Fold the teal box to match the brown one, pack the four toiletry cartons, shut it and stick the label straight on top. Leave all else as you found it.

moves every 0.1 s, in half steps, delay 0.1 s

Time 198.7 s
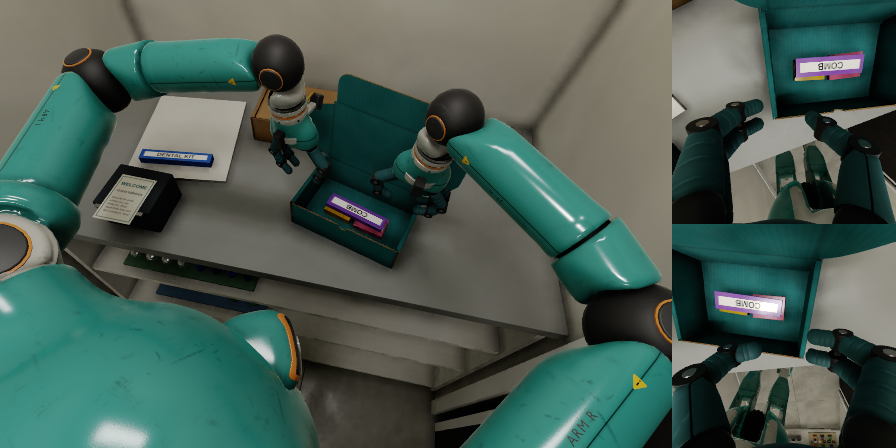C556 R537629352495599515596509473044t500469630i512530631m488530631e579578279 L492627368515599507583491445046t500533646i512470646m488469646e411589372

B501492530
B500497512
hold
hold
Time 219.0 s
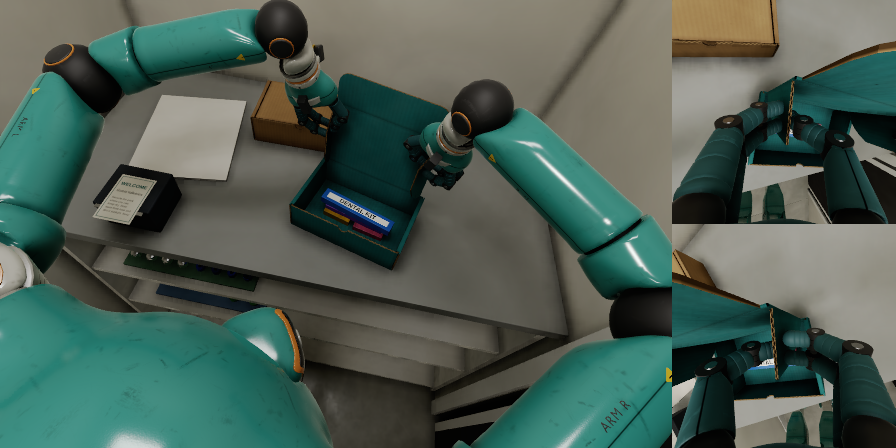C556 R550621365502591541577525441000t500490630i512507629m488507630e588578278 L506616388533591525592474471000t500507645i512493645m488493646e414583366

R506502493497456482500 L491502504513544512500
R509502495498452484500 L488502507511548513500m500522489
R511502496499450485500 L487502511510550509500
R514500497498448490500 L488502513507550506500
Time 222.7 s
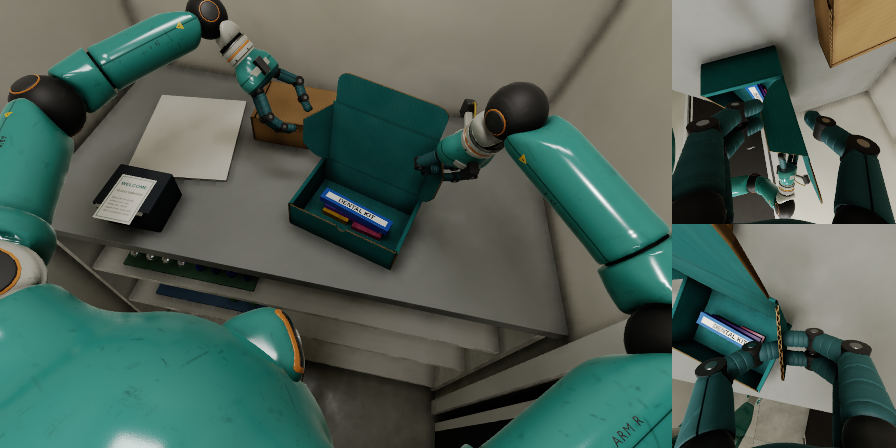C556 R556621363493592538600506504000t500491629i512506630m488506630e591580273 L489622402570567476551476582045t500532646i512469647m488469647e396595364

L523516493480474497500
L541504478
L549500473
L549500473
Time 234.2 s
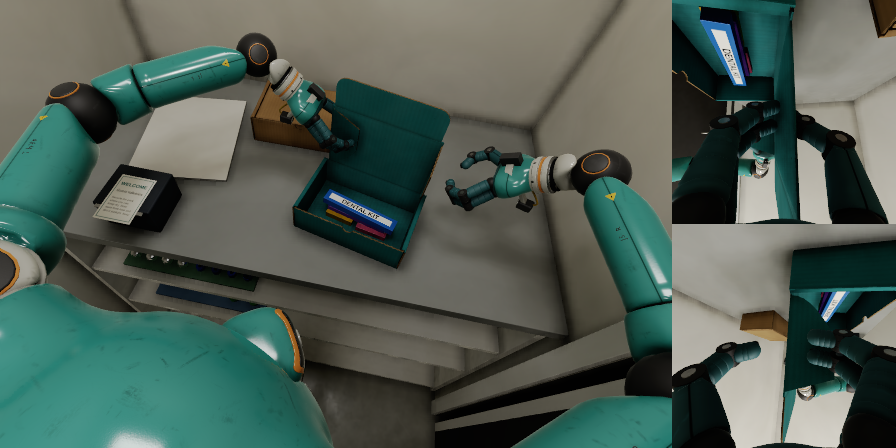C556 R566625366438562548448513416046t500468630i512531630m488531630e596593263 L516626391576562481530491595005t500509645i512489646m488486644e406598366

R498440505497504475500 L492500495t500502500i500498500m500498500
R497444503497504475500 L492500495502498499500t500502500i500497500m500497500
R498444505500504477500 L492500497t500503500i500496500m500495500
R498444505498504477500 L490500497502498499500t500510499i500491500m500490501
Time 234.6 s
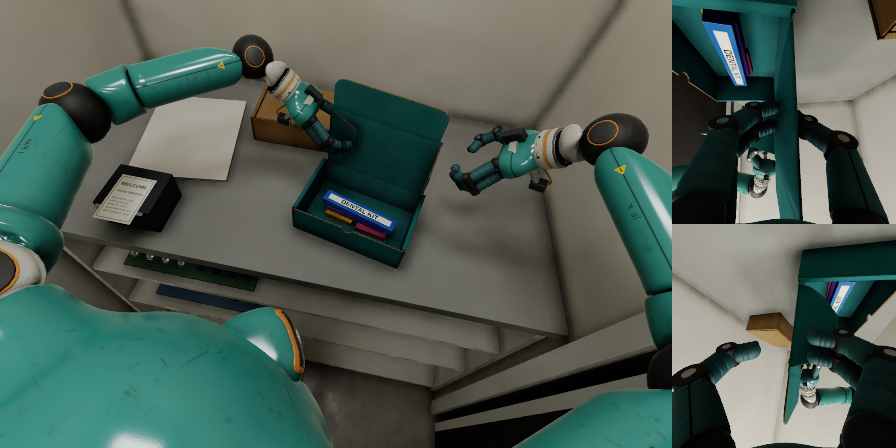C556 R566614367451572548448520417046t500468630i512531630m488531630e595582264 L515626390577562483529490595010t500513646i512487647m488484644e404598365

R496444506498504477500 L489500498504498499500t500520499i500484500m500479502
R493444509497504475500 L487500499t500525498i500483500m500473502
R488448513498504473500 L487500499t500515499m500474500
R484450519498504473500 L483498500t500504500m500480499
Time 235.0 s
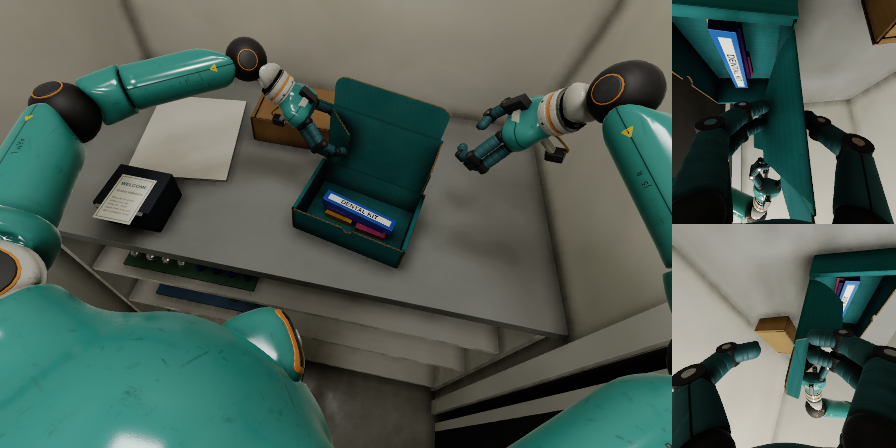C556 R566602368466581549450528418046t500468630i512531630m488531630e592572267 L512626389578561485528488595044t500531645i512473647m488466646e400598365

R480456525497506475500e466452534 L476498505m500498500
R475458531497506475500 L471498507m500509501
R474462533498504473500 L462500512m500514501
R472464534498504473500 L453500522m500513501
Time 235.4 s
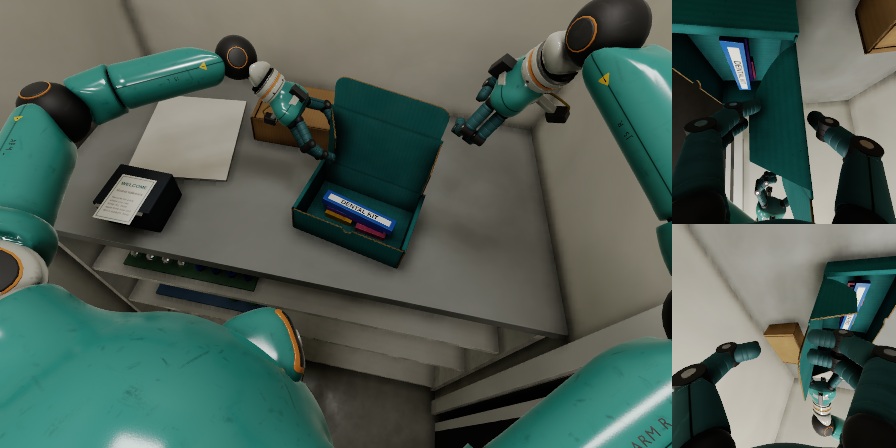C556 R562592374485586548454537419046t500468630i512531630m488531630e585562274 L507625390578561485528488595058t500535645i512467647m488453646e396597364

R472464532499506475500 L438498534t500499500m500511500
R470466533499506475500 L424496537503504501500t500491499i500506499m500505500
R465474531498504477500 L426492524512516504500t500482496i500513497m500510498
R458486531498502479500 L434494508523530509500t500501500i500499500m500502500
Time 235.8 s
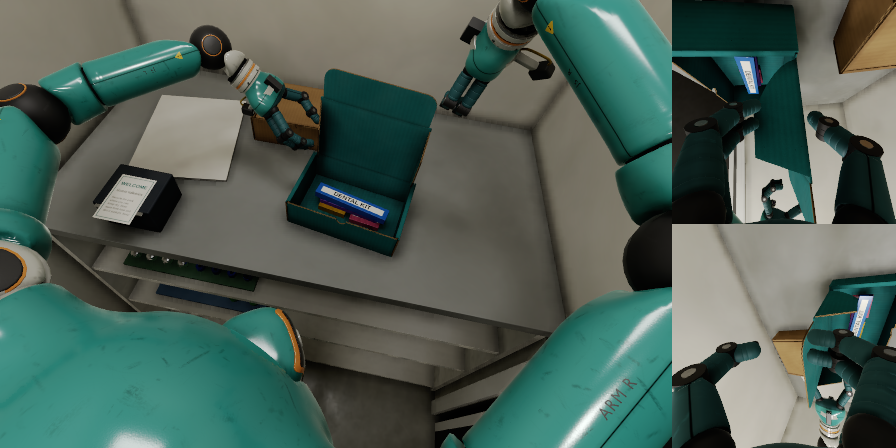C556 R556584381504588547459545421046t500468630i512531630m488531630e574554284 L494625396577562485529487595050t500534645i512468647m488465647e388597362

R455500528498502484500 L451494491530538510500t500506501
R454508524499502487500 L465494481532542511500
R457510521501502491500 L471496475532542511500
R463508516500502494500 L473496474532542511500i500499500
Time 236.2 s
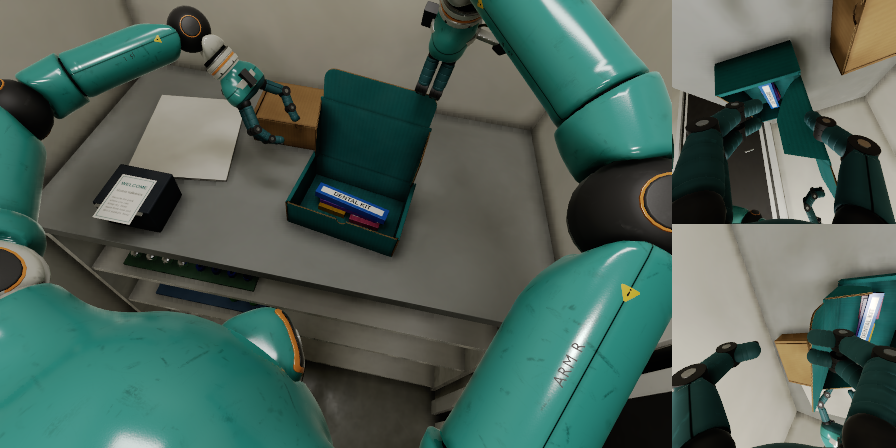C556 R547583387517587546464549421046t500468630i512531630m488531630e563552292 L482624395568571479554472579048t500533645i512468647m488467647e385594361

R474508510 L474494476530540510500
R484506508499500498500 L477496479527536509500
R493504505 L486500486517522506500
L493500494508510503500
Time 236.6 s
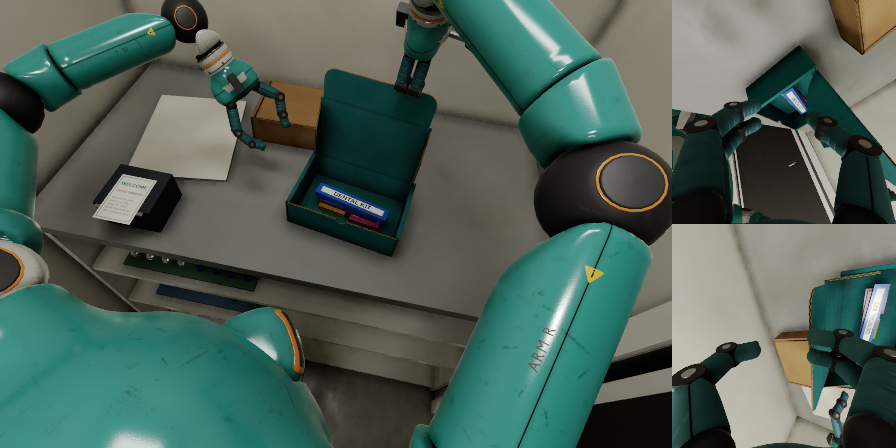C556 R541585390520587546465550421046t500468630i512531630m488531630e557552295 L476623390555581479576461552050t500534646i512467647m488467647e383591360

hold
hold
L500500500
B503505500
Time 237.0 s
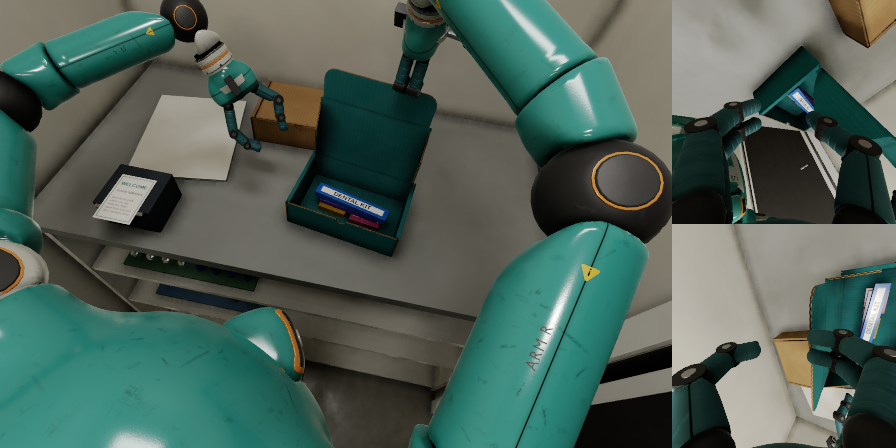C556 R540585390520587546465550421046t500468630i512531630m488531630e557552295 L475623389553582479579461547050t500534646i512467647m488467647e383590360

B508513500
B511518500
R495502508499500498500 B510518500
B507512500
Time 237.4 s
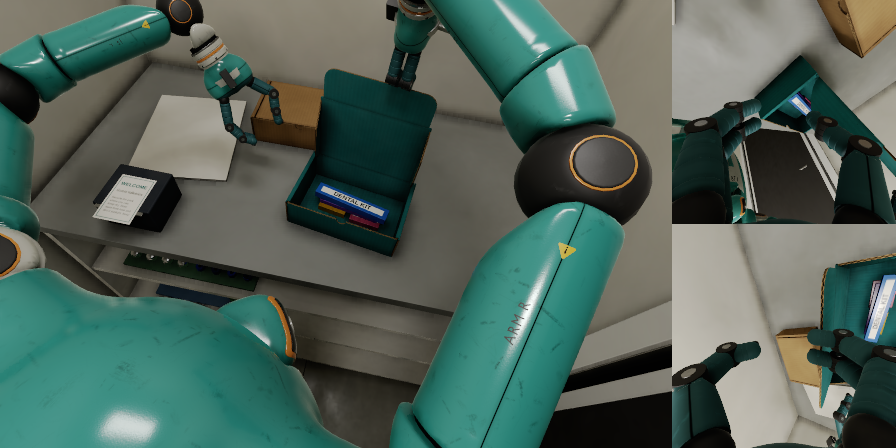C556 R537585396520587546465550421046t500468630i512531630m488531630e554552300 L471623395553582479579461547050t500534646i512467647m488467647e380590364

hold
hold
R504500494
hold
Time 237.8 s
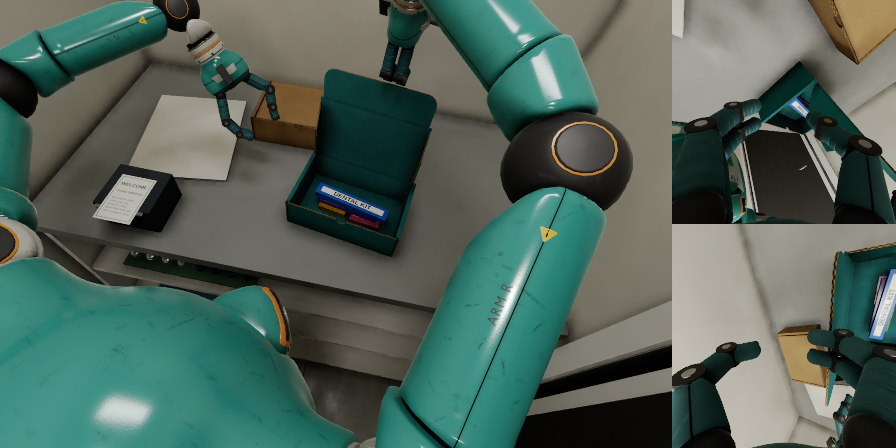C556 R536585397521586546465550421046t500468630i512531630m488531630e552551303 L470623396553582479579461547050t500534646i512467647m488467647e378590367

hold
hold
hold
hold
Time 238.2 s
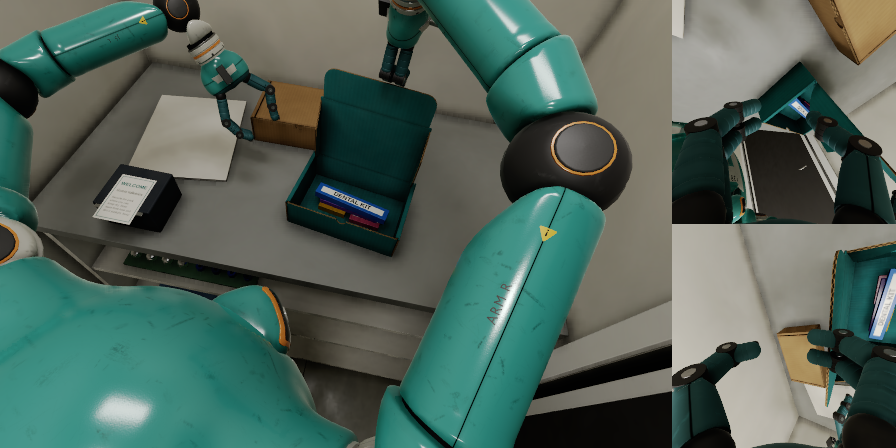C556 R536585397521587546465550421046t500468630i512531630m488531630e552552303 L470623396553582479579461547050t500534646i512467647m488467647e378590367

hold
hold
R499508503500494500500
R498514505500488500500
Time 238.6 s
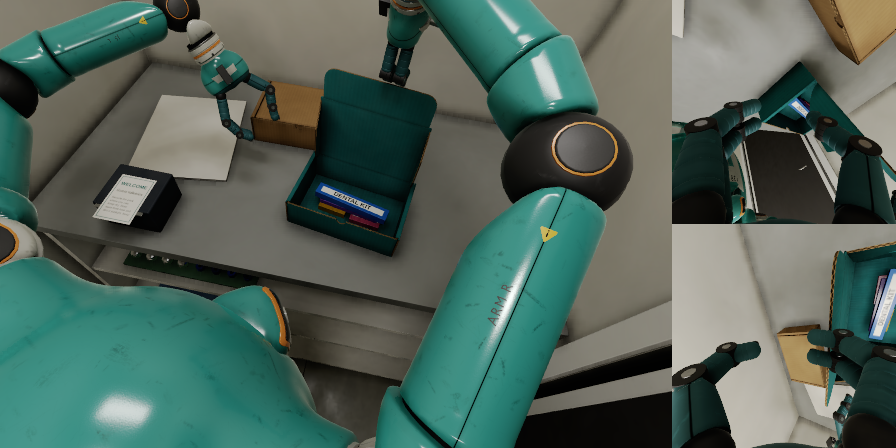C556 R535585397520586546466550421046t500468630i512531630m488531630e552552303 L470623396553582479579461547050t500534646i512467647m488467647e378590367

R499510503500490500500
R500504500
R500500500
hold
hold
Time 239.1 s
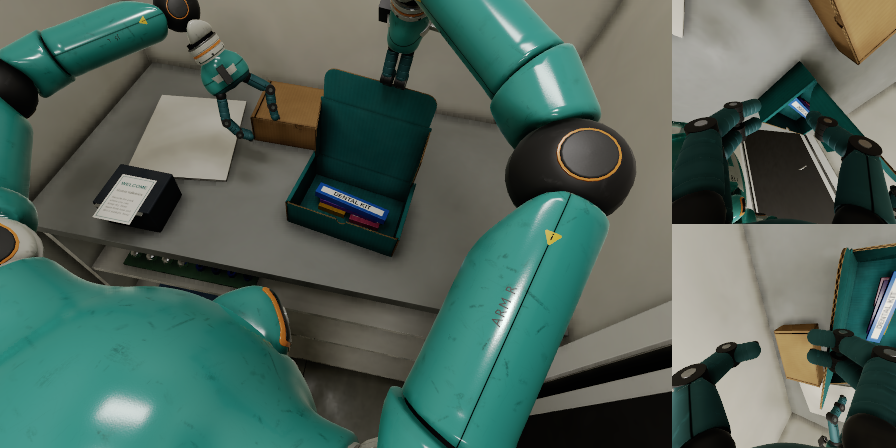C556 R535587398518586547470550419046t500468630i512531630m488531630e554553303 L470623396553582479579461547050t500534646i512467647m488467647e378590367

R500504500
R500510500
R501512502
R500512500
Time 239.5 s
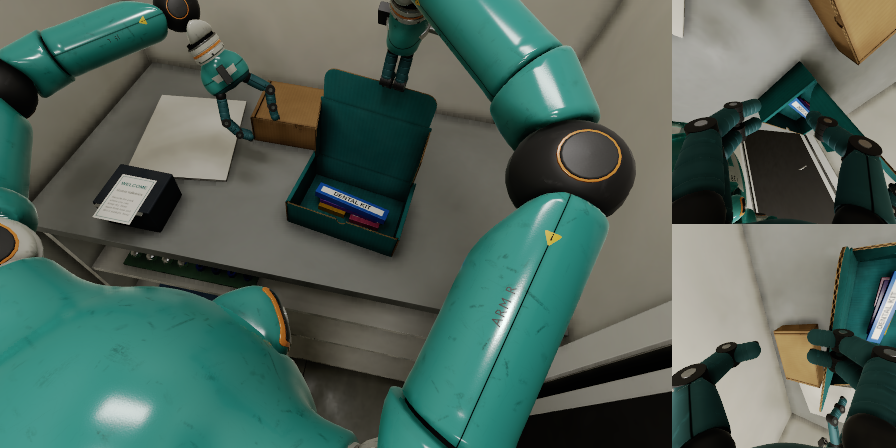C556 R535588398518586547470550419046t500468630i512531630m488531630e554553303 L470623396553582479579461547050t500534646i512467647m488467647e378590367

R500500500
hold
Ri500501501
hold
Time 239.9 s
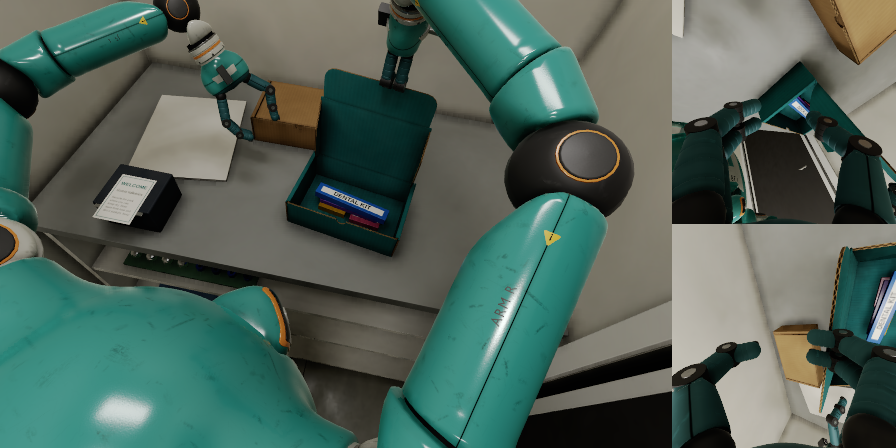C556 R535588398518587547470550419045t500468630i512530631m488531630e554554303 L470623396553582479579461547050t500534646i512467647m488467647e378590367

hold
Ri500501500
hold
R498506494
R495510487
R493512481504500500500
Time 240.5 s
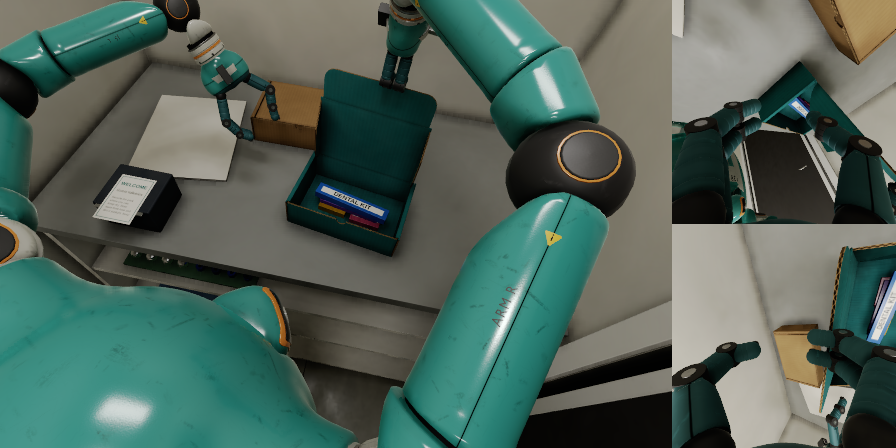C556 R535588397518586547470550419045t500468630i512530630m488530630e555553302 L470623396553582479579461547050t500534646i512467647m488467647e378590367

R491512478508500499500i500502501
R491512478509500496500m500502501
R491514478509500495500i500504502m500503502
R490516478507500497500m500504502
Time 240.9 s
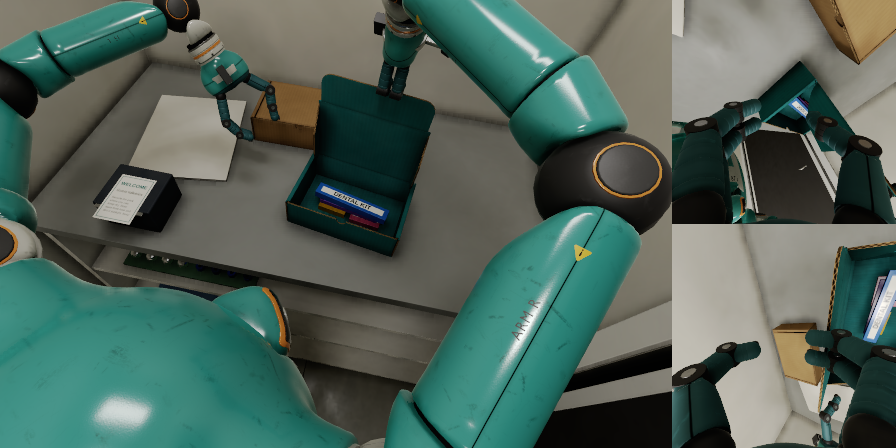C556 R533589392518584551471554421043t500468630i512528629m488528629e560552298 L470623396553582479579461547050t500534646i512467647m488467647e378590367

R490520480507500497500i500506502m500505502
R490530480i500506503
R490540478i500507503m500506502
R490550480i500508504m500508503
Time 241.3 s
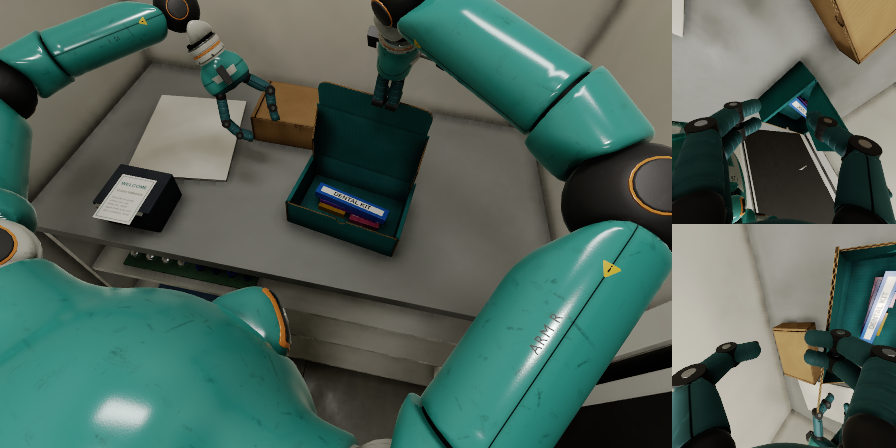C556 R531589387520581555472558424042t500468630i512527629m488527629e563551294 L470623396553582479579461547050t500534646i512467647m488467647e378590367

R492558484i500510505m500509504
R493556488507502497500i500510505m500509504
R490540485515502494500
R491538482519500493500
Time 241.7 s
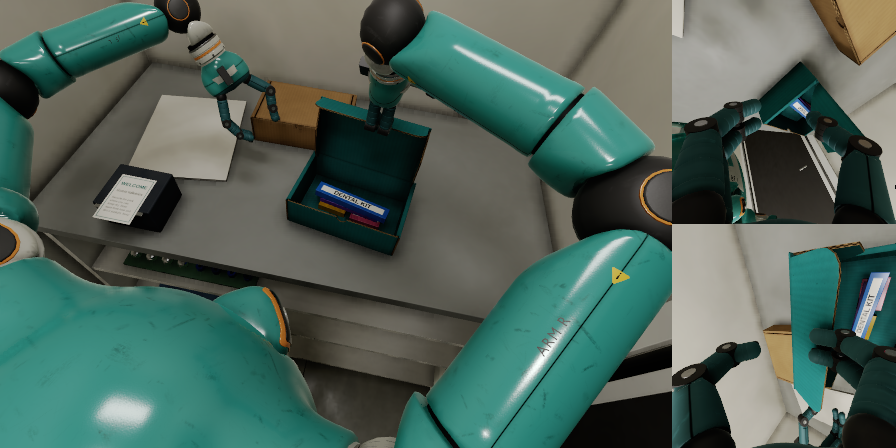C556 R530598382521581555472559424049t500468630i512534632m488534632e567553293 L470624396553582479579461547050t500534646i512467647m488467647e378591367

R492542486521500492500i500501500m500501500
R499538498502500499500i500500499m500499499e503508501
R504528511475500512500i500499499m500497499
R506518515459500516500i500498499m500497499
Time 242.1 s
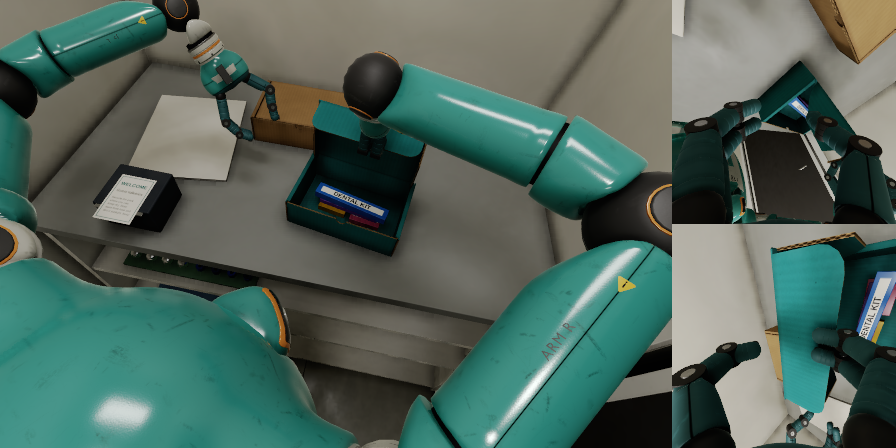C556 R529606379523575562474566430050t500468630i512535632m488535632e569555291 L470623396553582479579461547050t500534646i512467647m488467647e378590367

R504520511455500517500m500497499
R505520509455500517500i500499500
R505522507455500517500i500499500m500498500
R504524505455500517500
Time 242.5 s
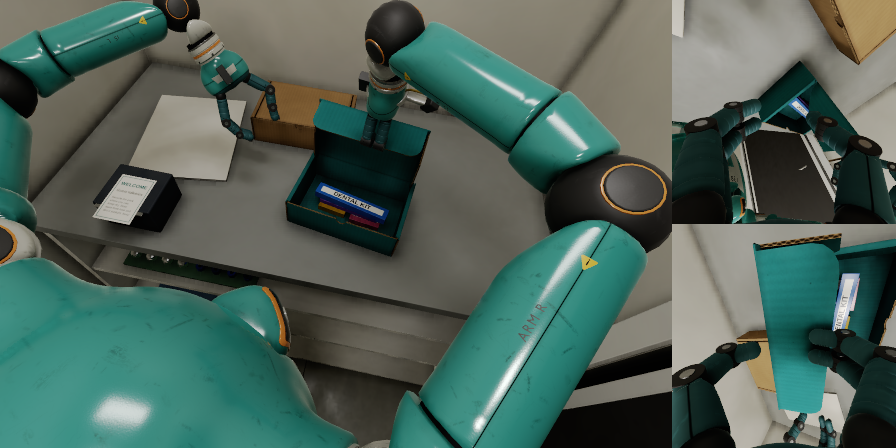C556 R529609381513593534468536413047t500468630i512532631m488532631e563558298 L470623396553582479579461547050t500534646i512467647m488467647e378590367

R503526501455500517500
R502526499459500516500
R500524496461500515500
R499518496471500509500
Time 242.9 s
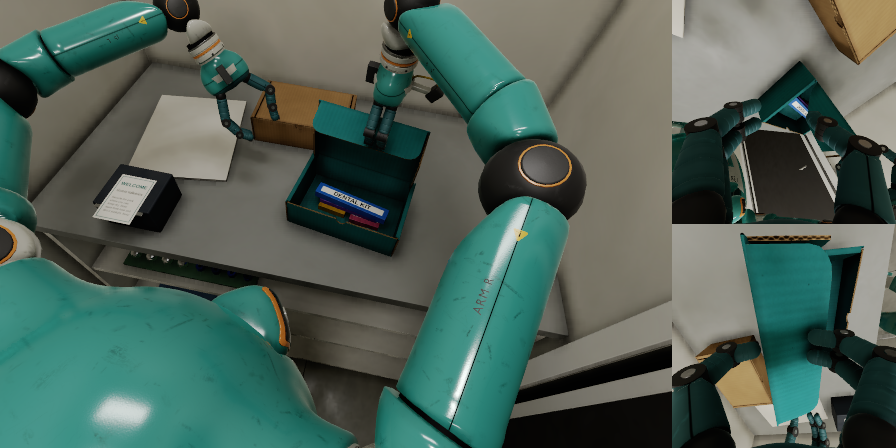C556 R529613381500600501465501406046t500468630i512531630m488531630e551564309 L470623396553582479579461547050t500534646i512467647m488467647e378590367

R499512498486500503500i500500501
R500508500494500502500
hold
hold
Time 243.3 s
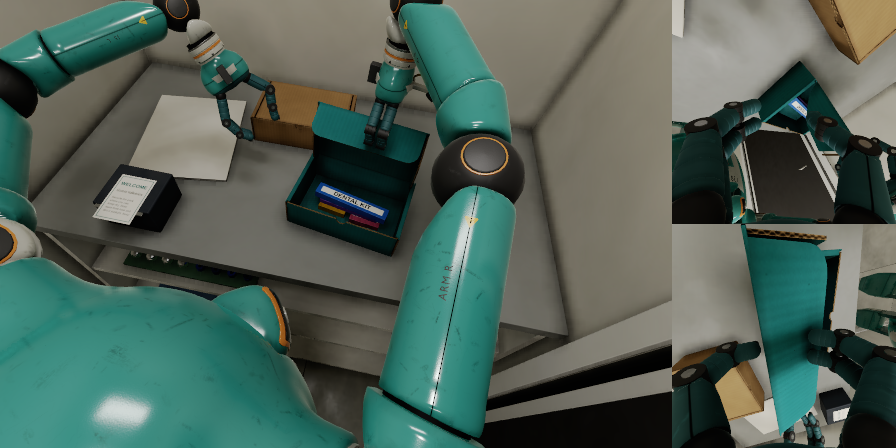C556 R528615380494599487466486407046t500468630i512531631m488531630e542568314 L470623396553582479579461547050t500534646i512467647m488467647e378590367

R494516483501500497500
R485528467503498497500
R482534460509500496500
R484536457515500494500i500499500
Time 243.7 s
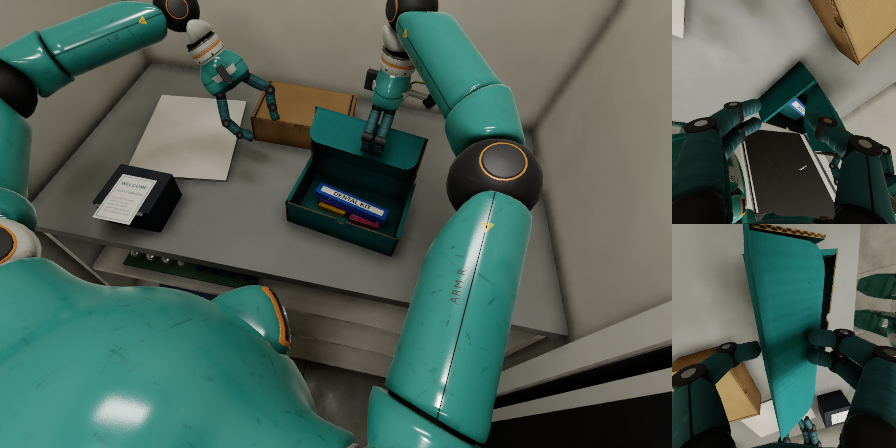C556 R527618376495599487466486407046t500468630i512531631m488531630e549568311 L470623396553582479579461547050t500534646i512467647m488467647e378590367

R484538459521500492500t500501500m500498500
R485542461526500490500t500503499i500497499m500496499
R485546465534500487500
R486550469539500485500
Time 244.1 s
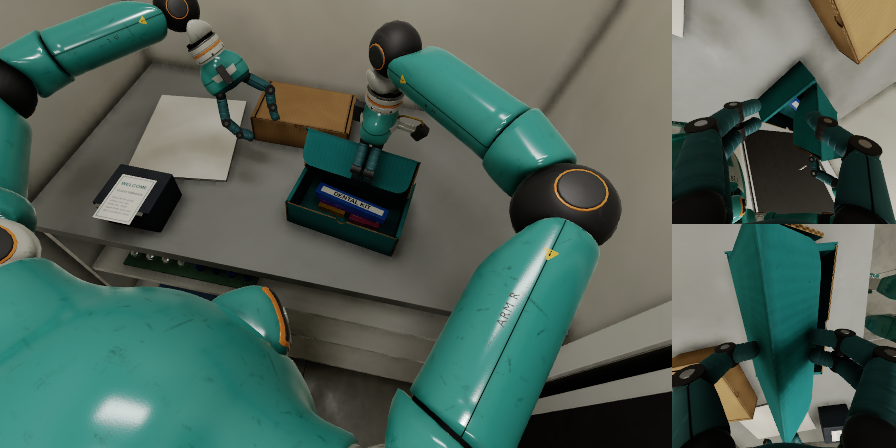C556 R524625367501600503466504406048t500467630i512532631m488532631e563566302 L470623396553582479579461547050t500534646i512467647m488467647e378590367

R489552472543500484500
R490554474543500484500t500503501
R491554478544500485500
R491552482538500488500e508518499
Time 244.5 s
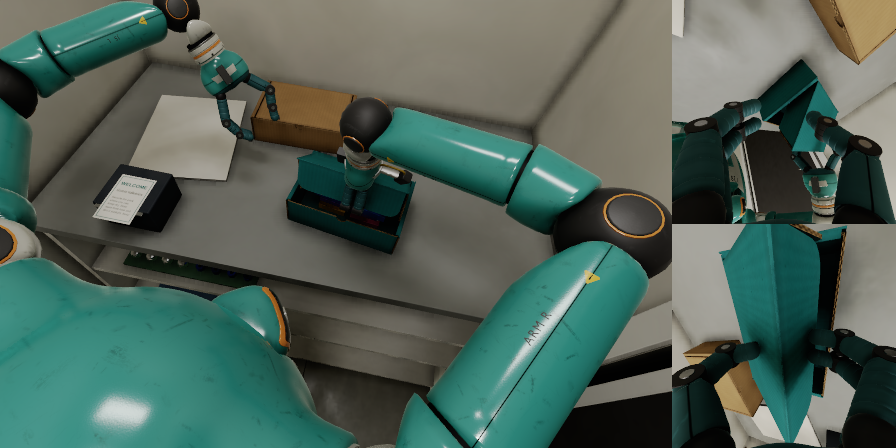C556 R522636361515591538469541414046t500468629i512531631m488531631e572567294 L470623396553582479579461547050t500534646i512467647m488467647e378590367

R494534489512500498500e500510504
R497518497481500507500e498502505
R499510498466500513500e496502506
R499510496464500514500e495506508
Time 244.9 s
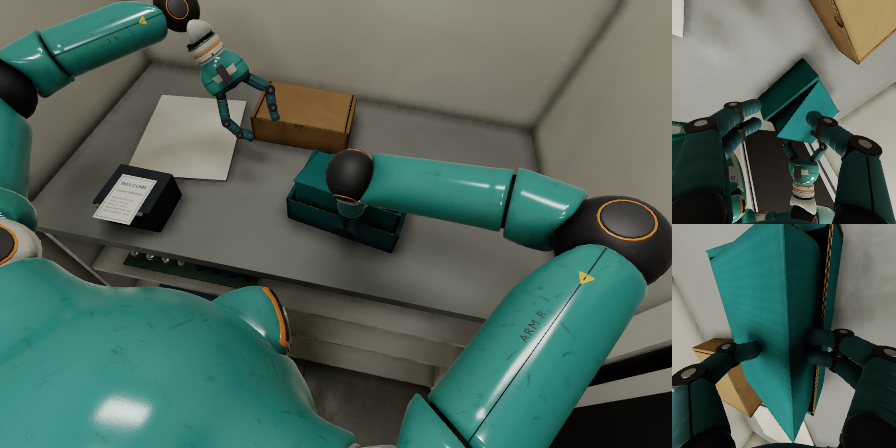C556 R521642359516589543469546417046t500467630i512531631m488531631e572568295 L470623396553582479579461547050t500534646i512467647m488467647e378590367

R498512494466500513500e494510511
R496516489464500514500t500503498e492516514
R494520485464500514500e490520514
R494520485468500512500t500499500i500502500m500503501
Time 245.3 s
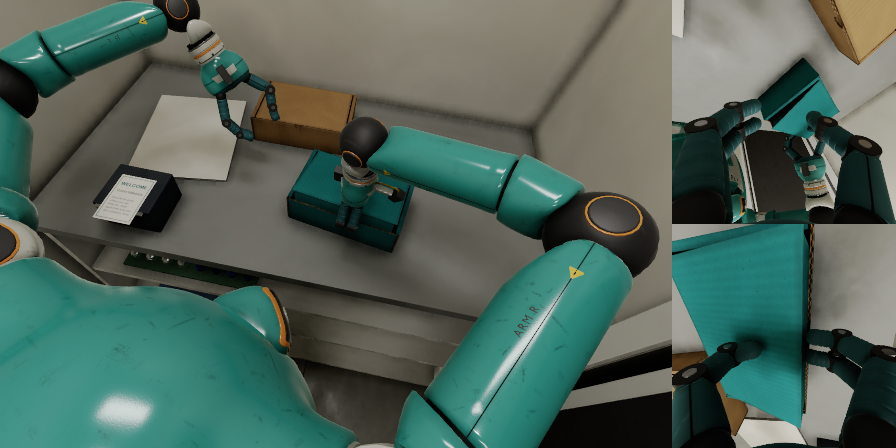C556 R520645357507598518466519408042t500469630i512529630m488528630e570570298 L470623396553582479579461547050t500534646i512467647m488467647e378590367

R496516489479500508500
R499512496t500497501
R502506499t500498501
R502504499
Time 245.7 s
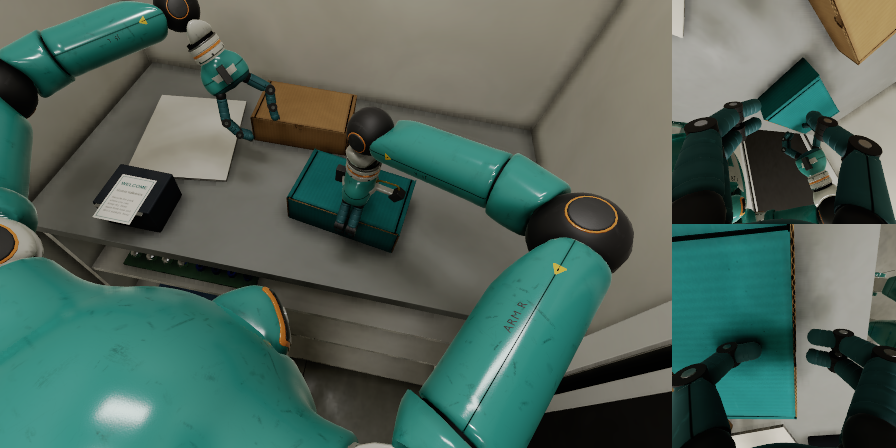C556 R519648355501600502466502406045t500469629i512531630m488530631e569573300 L470623396553582479579461547050t500534646i512467647m488467647e378590367

hold
hold
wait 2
R500502500
R500506500
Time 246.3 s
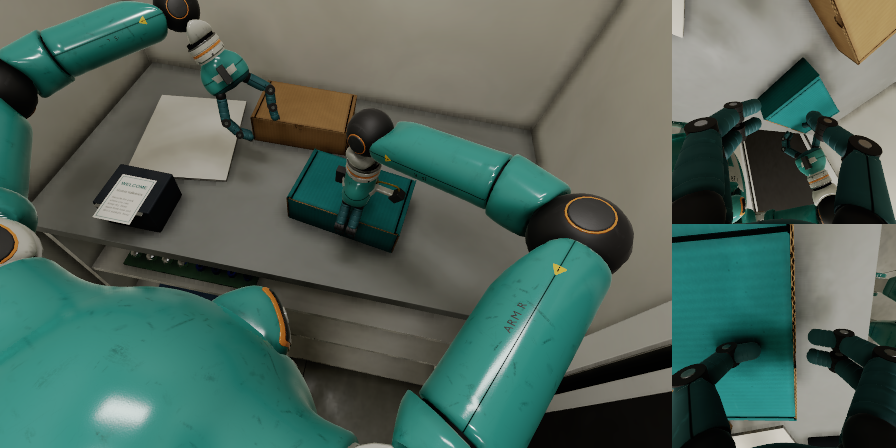C556 R519648355501600502466503406046t500468629i512531630m488531631e569573300 L470623396553582479579461547050t500534646i512467647m488467647e378590367

R500510500
R500512500t500499501
R500514500
R500518500t500498502
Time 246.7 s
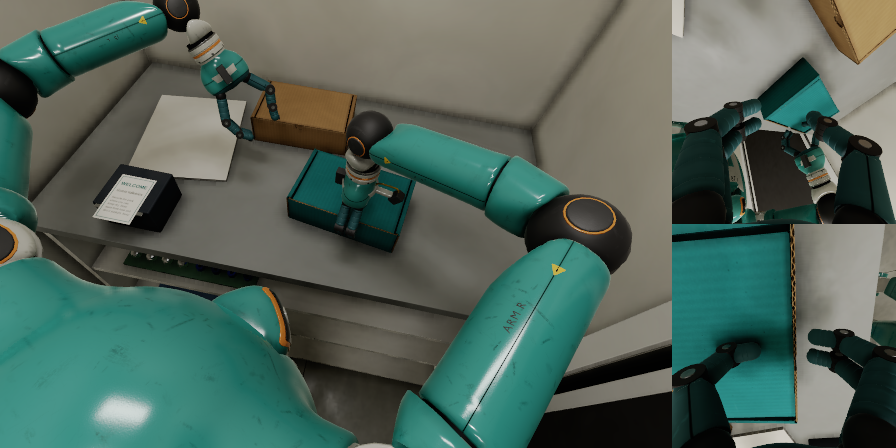C556 R519649355501600503465503406045t500468628i512531630m488531631e569574300 L470623396553582479579461547050t500534646i512467647m488467647e378590367

R500500500
Rt500498504 L501500502
Rt500498503
hold
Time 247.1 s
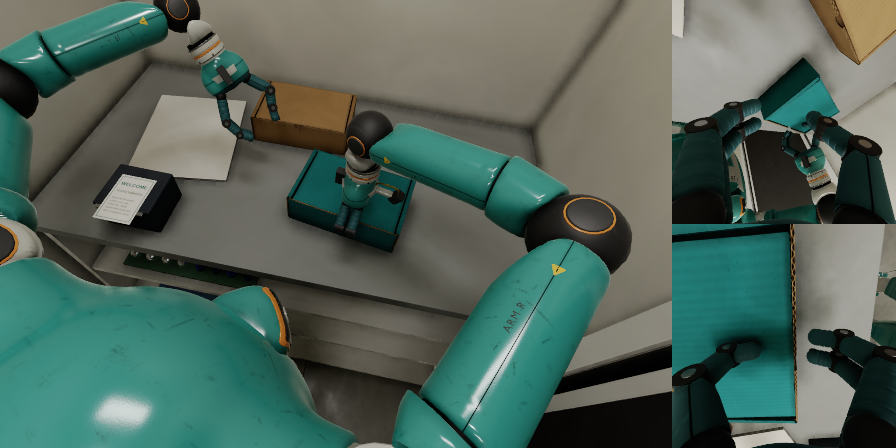C556 R519649355501600503465503406045t500468629i512531630m488531631e569574300 L470623396553582479579461547050t500534646i512467647m488467647e378590367

hold
hold
R500492500
R500476500
R500450500t500499500
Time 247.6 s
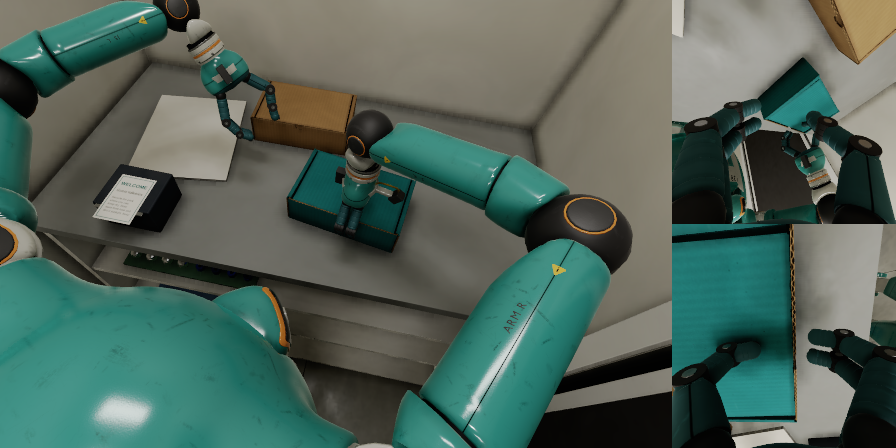C556 R519648355501600502465503406047t500467631i512531630m488531631e569574300 L470623396553582479579461547050t500534646i512467647m488467647e378590367

R500434500t500501499
R500452500t500502498
hold
hold
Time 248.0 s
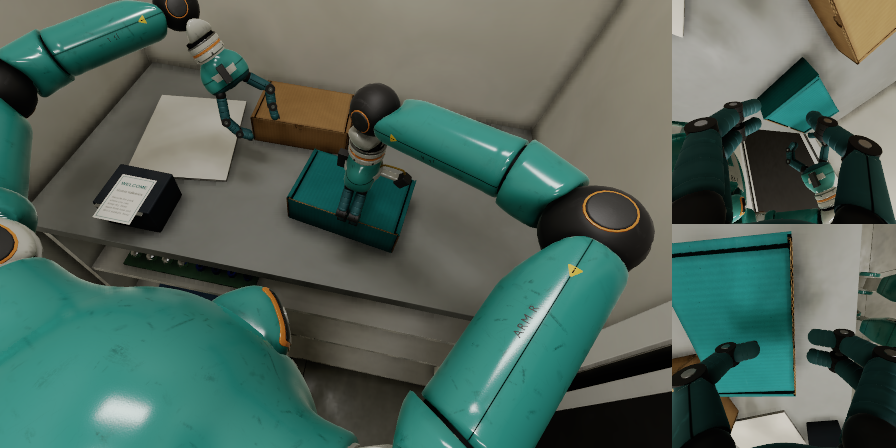C556 R519637355501600502465503406046t500467630i512531630m488531631e569568298 L470623396553582479579461547050t500534646i512467647m488467647e378590367

hold
hold
B494498505
B485495513
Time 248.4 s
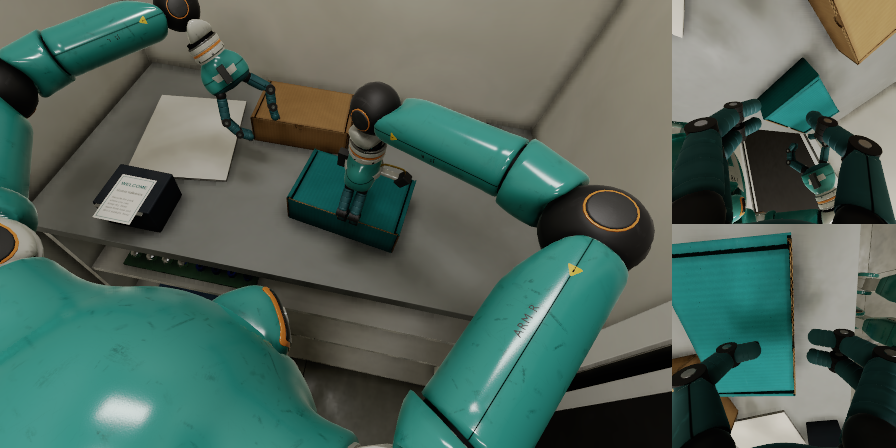C556 R519637355501600502465502406045t500468629i512531630m488531631e569568298 L470623396553582479579461547050t500534646i512467647m488467647e378590367

B474491521
B464488529
B455485536
B449482542
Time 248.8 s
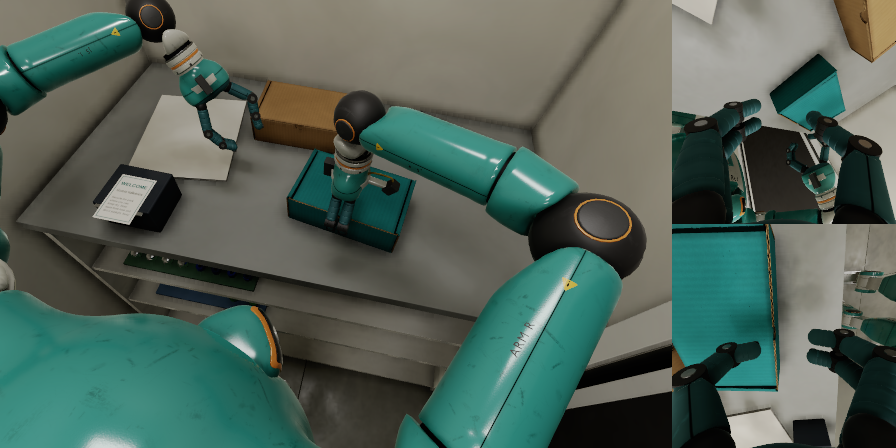C556 R512637348501600502471502404045t500468629i512531630m488531631e565568294 L460623386554582482576461552050t500534646i512467647m488467647e370590351

B444480547
B440478549
B439478550
B440478549
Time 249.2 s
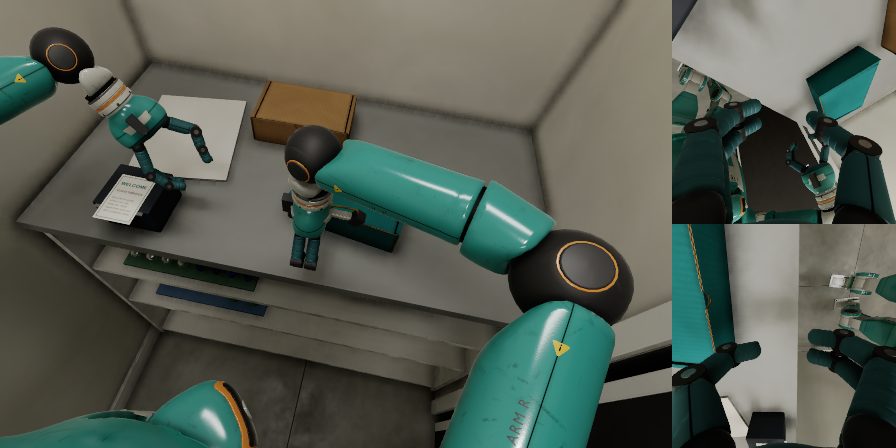C556 R496637328501600502485502401045t500468629i512531630m488531631e556568282 L440623359556582490568461562050t500534646i512467647m488467647e356590312

B444480547
B448481544
B454483539
B460486533
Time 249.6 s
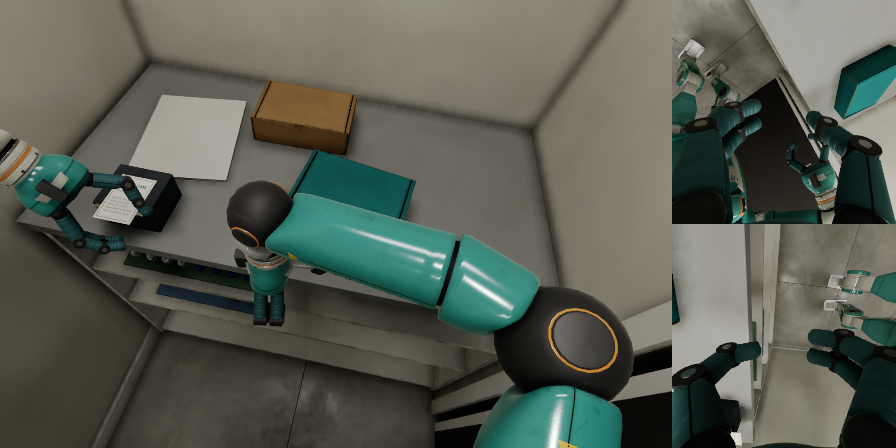C556 R483637305500600503500503400045t500468629i512531630m488531631e549568269 L423623327557582499558461571050t500534646i512467647m488467647e347590269

B470490525
B480494517
B491497508
hold
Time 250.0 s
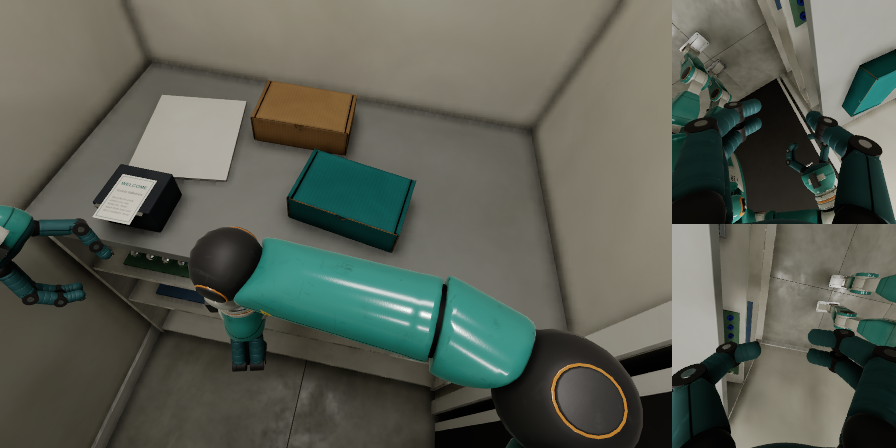C556 R477637291500600503508503400045t500468629i512531630m488531631e546568262 L416623309557582504552461576050t500534646i512467647m488467647e344590245

hold
hold
hold
hold
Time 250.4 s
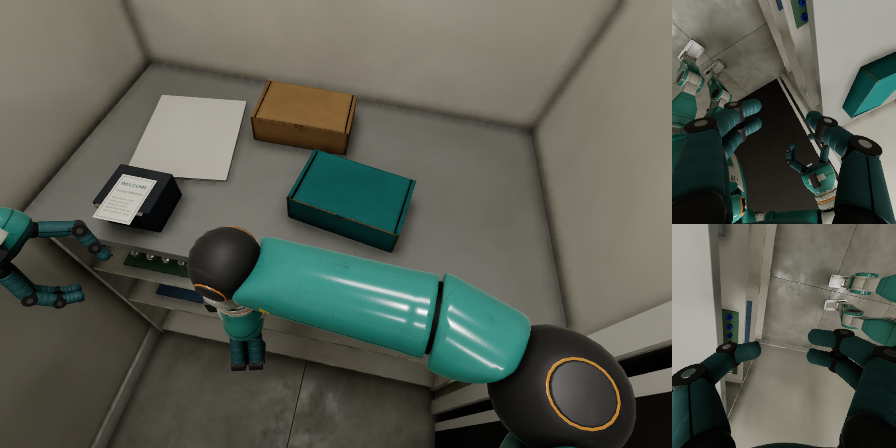C556 R477637292500600502508502400045t500468629i512531630m488531631e546568262 L415623310557582503552461576050t500534646i512467647m488467647e344590244

hold
hold
L497500510513516517500t500494500i500506500m500506500
L494498519527534532500t500488500i500512500m500512500
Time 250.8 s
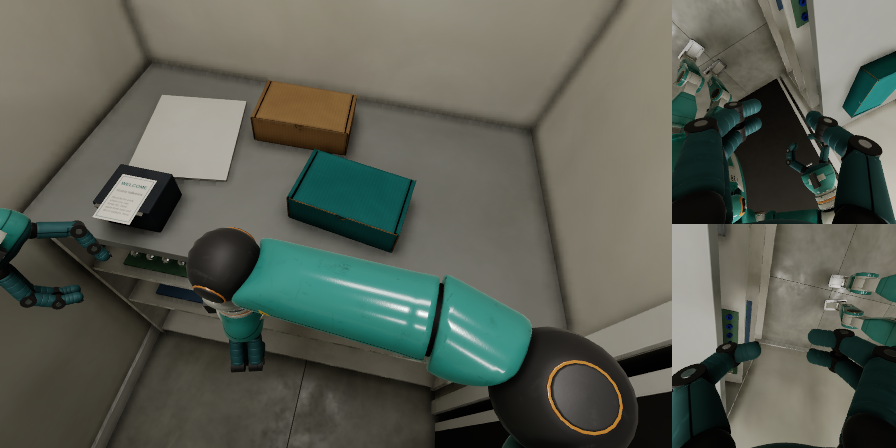C556 R477637292500600502508502400045t500468629i512531630m488531631e546568262 L415623309557582503552461576050t500534646i512467647m488467647e344590244

L496496523531538537500t500488500i500512500m500512500
L495498521531538537500t500495500i500504500m500504500
L495498521531538537500t500491497i500507498m500507498
L495500521529538538500t500497500i500503500m500504500
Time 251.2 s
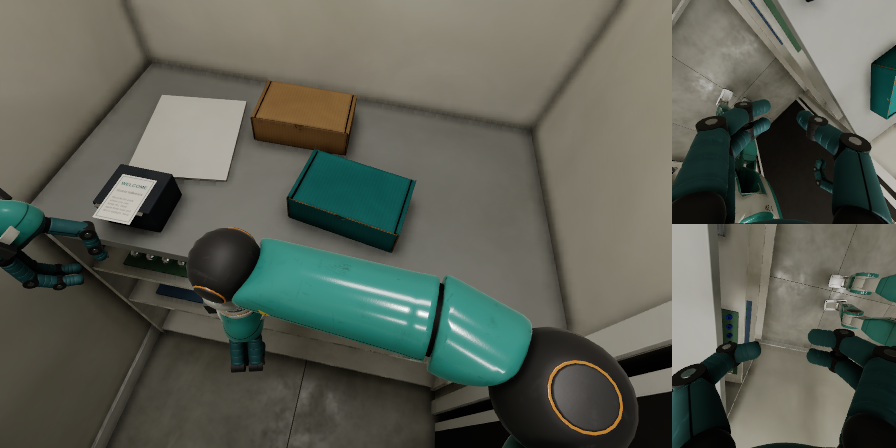C556 R477637292500600502508502400045t500468629i512531630m488531631e546568262 L413623314532594512582466545028t500523646i512477647m488477647e351585250

L494500519529538538500t500491497i500507498m500507498
L494502519531538537500t500483494i500513496m500514496
L495502521529540538500t500498500i500502500m500502500
L493502522528540539500t500494498i500506499m500506499
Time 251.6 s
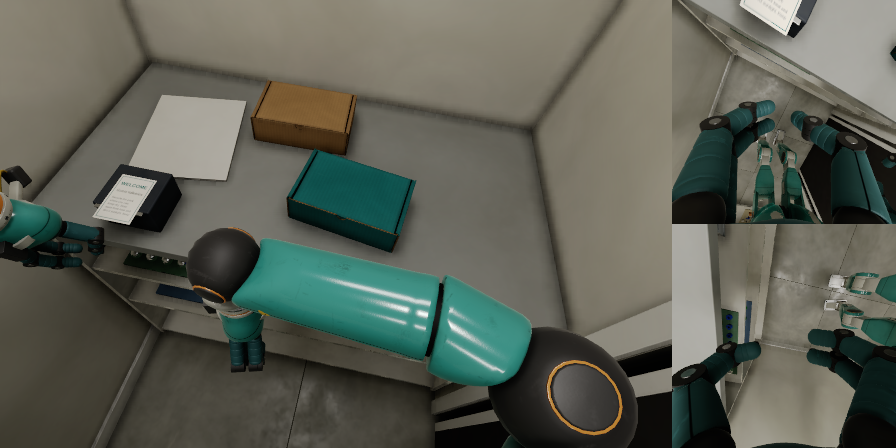C556 R477637292500600502508502400045t500468629i512531630m488531631e546568262 L412623319512596526597483517011t500513643i512485645m488484645e353583252

L493504520527540537500t500511504i500494503m500494503
L493506520526542535500
L491506521525544538500
L491508521521544539500
